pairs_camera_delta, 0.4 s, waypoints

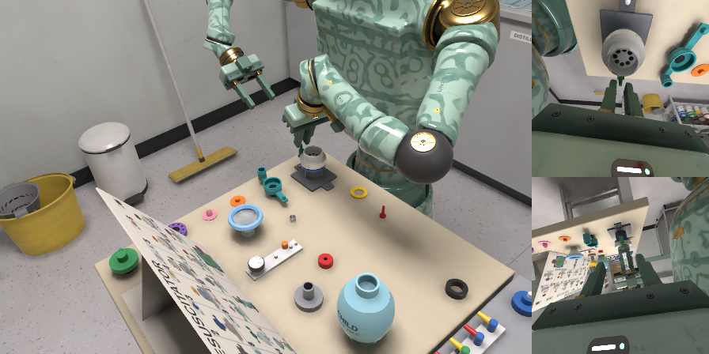R -13 -204 1149, 55 81 -22, 80 -44 40, 54. L 89 -90 1075, -9 57 82, -88 33 -33, 14. Base. Camera 712, -10 -77 -63

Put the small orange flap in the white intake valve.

R: position x=+0 y=+0 z=+0 | L: position x=-27 y=-3 z=-22 rotation rx=-1.3 ry=+2.2 rz=-2.6 | base forward=+0 left=+0 turn_left=+0.0
